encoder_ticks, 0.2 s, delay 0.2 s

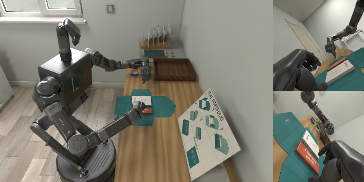R joints 62 23 -63 89 106 -53 -77, 462 87 53, 18 50 -84, -42 82 40, 39, tips 15 10 124, 15 84 125, 6 43 74, -10 40 66, -21 39 60. L joints -2 49 26 87 134 -88 -80, 376 388 85, 29 -70 -66, -25 61 -76, 46, tips 15 -16 124, 21 -77 125, 4 -77 125, -13 -78 121, -27 -80 110. Torso joints 229. Base. Camera 771 -752 907, -30 74 -61, 93 38 1
2754,2305,1327,3058,3249,1442,1172,39,15,10,124,15,84,125,6,43,74,-10,40,66,-21,39,60,2027,2610,2342,3032,3571,1047,1136,46,15,-16,124,21,-77,125,4,-77,125,-13,-78,121,-27,-80,110,229,0,0,2048

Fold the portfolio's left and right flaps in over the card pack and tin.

2698,2259,1463,2753,3568,1132,1009,40,16,9,124,15,85,125,6,44,75,-10,40,66,-21,39,60,2035,2584,2319,2979,3547,1022,1078,46,15,-16,124,21,-77,125,4,-77,125,-13,-77,121,-27,-80,110,229,0,0,2048
